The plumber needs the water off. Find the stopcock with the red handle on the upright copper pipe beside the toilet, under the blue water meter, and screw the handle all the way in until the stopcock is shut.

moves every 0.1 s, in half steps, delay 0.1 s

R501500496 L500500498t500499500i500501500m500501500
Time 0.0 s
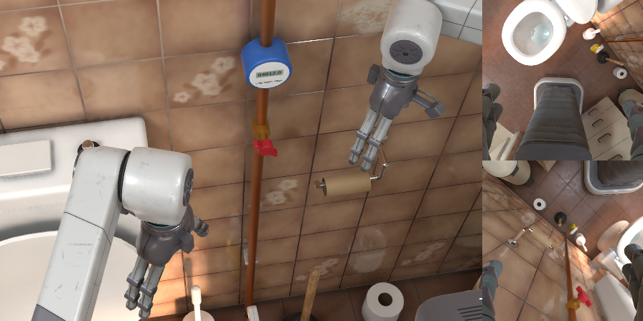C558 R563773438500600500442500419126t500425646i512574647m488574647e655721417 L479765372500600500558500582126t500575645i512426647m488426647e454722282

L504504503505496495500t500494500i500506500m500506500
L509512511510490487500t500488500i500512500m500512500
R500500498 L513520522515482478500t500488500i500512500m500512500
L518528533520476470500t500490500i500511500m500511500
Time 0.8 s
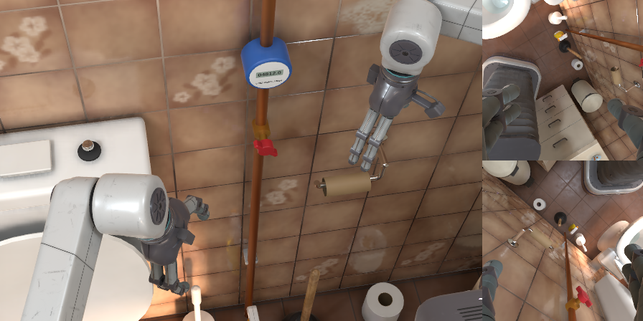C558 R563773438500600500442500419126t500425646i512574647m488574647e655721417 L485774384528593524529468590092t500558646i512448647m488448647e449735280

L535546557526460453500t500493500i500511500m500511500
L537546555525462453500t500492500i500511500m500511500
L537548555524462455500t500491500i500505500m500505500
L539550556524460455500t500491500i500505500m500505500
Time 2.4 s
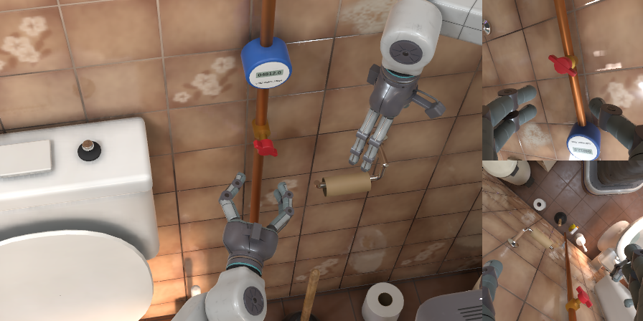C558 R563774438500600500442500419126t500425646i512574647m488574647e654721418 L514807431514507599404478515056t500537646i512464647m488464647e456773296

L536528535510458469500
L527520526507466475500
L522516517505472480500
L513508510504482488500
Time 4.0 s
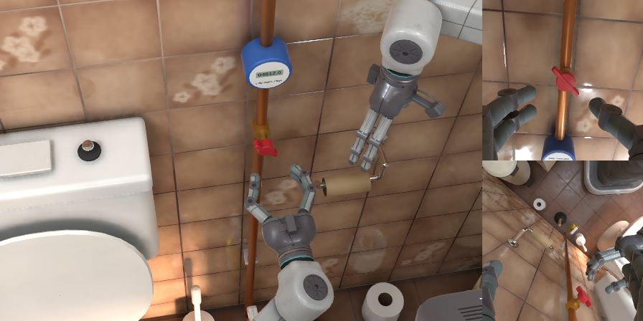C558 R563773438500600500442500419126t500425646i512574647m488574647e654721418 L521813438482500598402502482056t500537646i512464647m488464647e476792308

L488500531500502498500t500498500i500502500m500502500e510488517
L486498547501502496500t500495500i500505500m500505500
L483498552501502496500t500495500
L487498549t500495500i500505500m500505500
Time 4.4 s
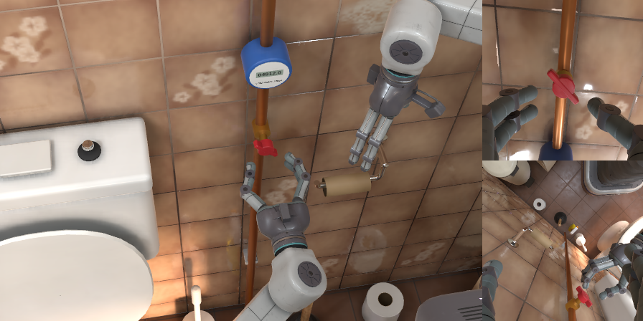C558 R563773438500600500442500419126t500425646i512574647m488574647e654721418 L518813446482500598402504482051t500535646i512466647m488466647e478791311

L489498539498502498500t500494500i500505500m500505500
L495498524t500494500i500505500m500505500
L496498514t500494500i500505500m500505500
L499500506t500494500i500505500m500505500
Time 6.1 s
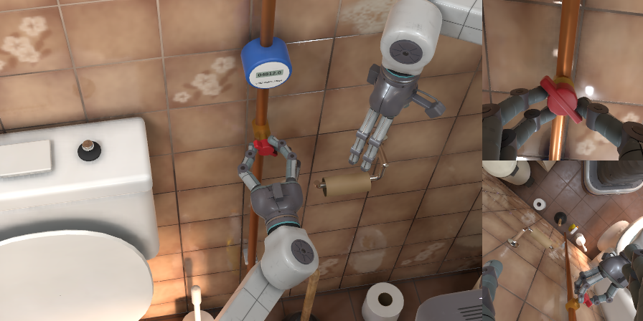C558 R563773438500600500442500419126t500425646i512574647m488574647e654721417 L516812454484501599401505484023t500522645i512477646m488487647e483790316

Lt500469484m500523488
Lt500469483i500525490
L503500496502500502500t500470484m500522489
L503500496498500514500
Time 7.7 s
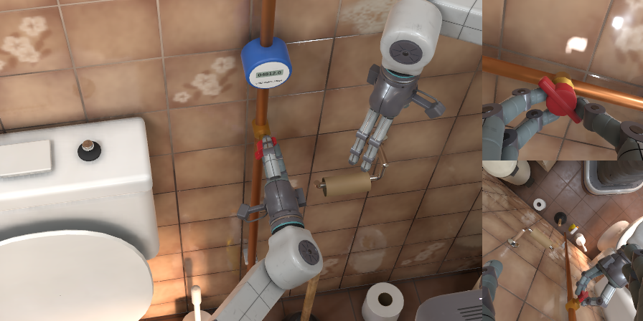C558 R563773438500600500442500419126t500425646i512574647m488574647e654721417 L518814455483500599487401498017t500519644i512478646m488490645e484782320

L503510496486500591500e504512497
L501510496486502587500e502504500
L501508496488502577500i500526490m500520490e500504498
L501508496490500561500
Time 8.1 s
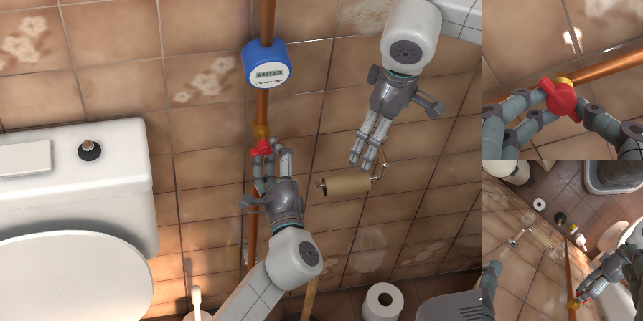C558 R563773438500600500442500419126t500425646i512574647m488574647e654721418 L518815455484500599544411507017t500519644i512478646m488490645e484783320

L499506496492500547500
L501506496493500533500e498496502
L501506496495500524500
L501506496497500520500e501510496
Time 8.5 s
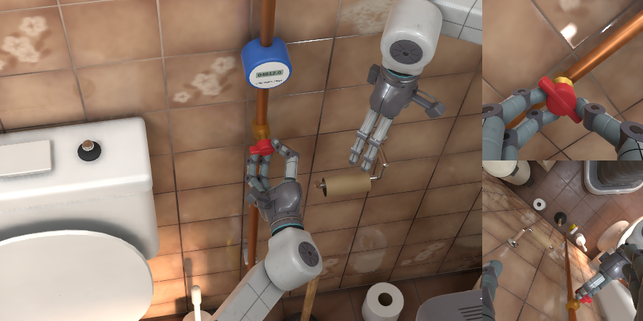C558 R563773438500600500442500419126t500425646i512574647m488574647e654721418 L518815455483500599567427512017t500519644i512479646m488491645e484782320

L501506496497502520500
L499506496498500518500e501506496
L499506496495500520500
L500500498500500498500e500498502
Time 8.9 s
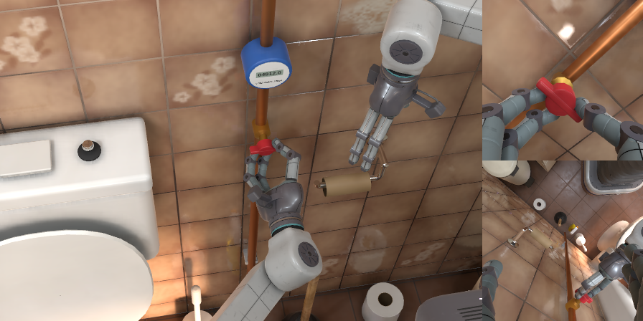C558 R563773438500600500442500419126t500425646i512574647m488574647e654721417 L518815455483500599573433512018t500519645i512478646m488490646e484784320

hold
hold
hold
hold
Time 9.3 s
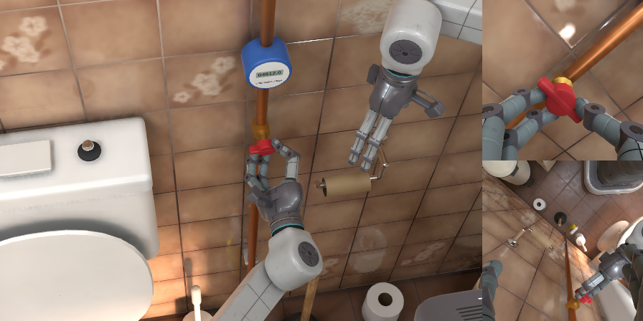C558 R563773438500600500442500419126t500425646i512574647m488574647e654721417 L518815455483500599570430512017t500519644i512478646m488490646e484784320

L501500496t500479491i500518494m500514494
L501500494t500495498i500505499m500503499
L501500492t500501500i500499500m500499500
Lt500501500i500499500m500499500
L501500492t500501500i500498500m500498500
L501500490t500501500i500499500m500498500
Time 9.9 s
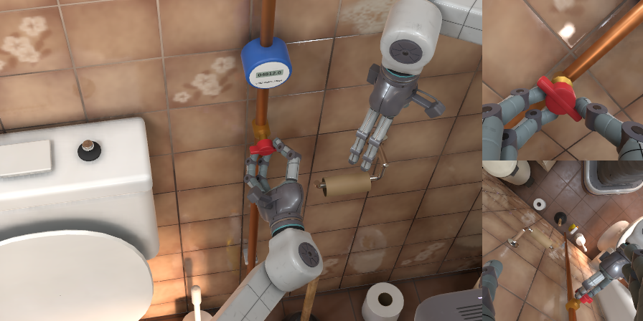C558 R563773438500600500442500419126t500425646i512574647m488574647e654721417 L518815454483500599571431512022t500522645i512476647m488488646e484784320

L502500482t500506500i500494500m500490500
L503500474t500513500i500488500m500478499
L506500458t500521499i500484500m500472499
L509498445t500519500i500483500m500477500
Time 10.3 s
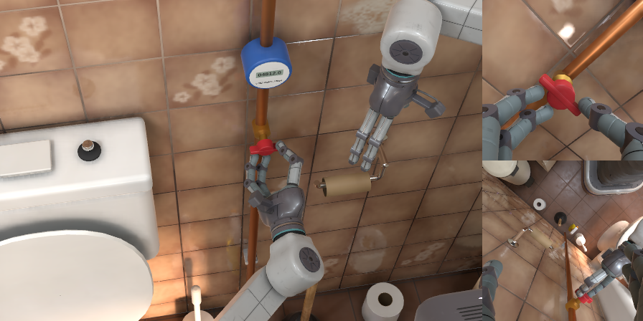C558 R563773438500600500442500419126t500425646i512574647m488574647e654721417 L519815452483500599572432512036t500528645i512470647m488479646e482784318

L510500425t500510500i500490500m500487500
L514500413i500496499
L514500411i500501500
L515498419i500501500
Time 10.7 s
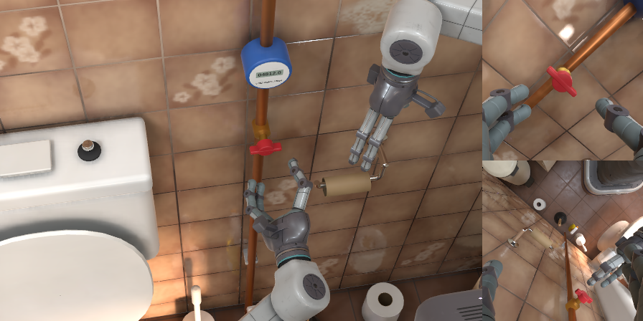C558 R563773438500600500442500419126t500425646i512574647m488574647e654721417 L521815438483500599572432512071t500544645i512456647m488457646e474785311

L511500433e475500472
L509500451
L503500474
hold
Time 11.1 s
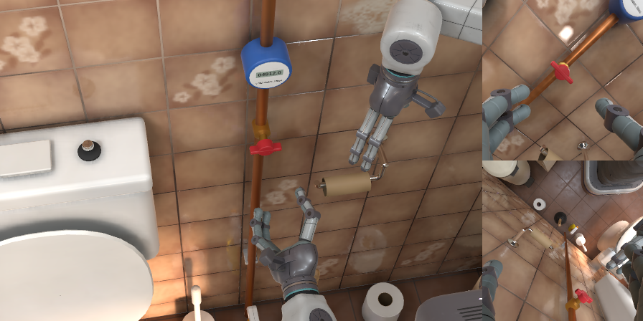C558 R563773438500600500442500419126t500425646i512574647m488574647e655721417 L523815424483500599572432512070t500544645i512457647m488457646e468785305

hold
hold
hold
hold
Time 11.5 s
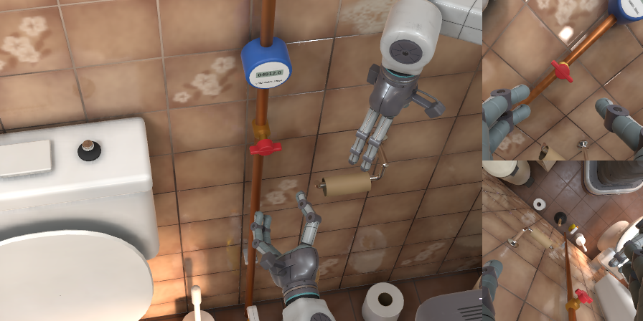C558 R563773438500600500442500419126t500425646i512574647m488574647e654721418 L523815423483500599572432512070t500544645i512457647m488457646e468785305

hold
hold
hold
hold
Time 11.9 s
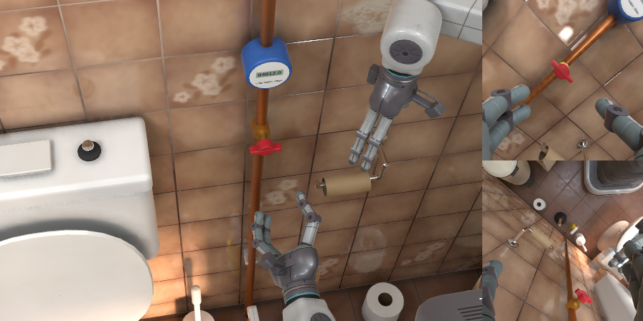C558 R563773438500600500442500419126t500425646i512574647m488574647e654721417 L523815423483500599572432512070t500544645i512457647m488457646e468785305

done
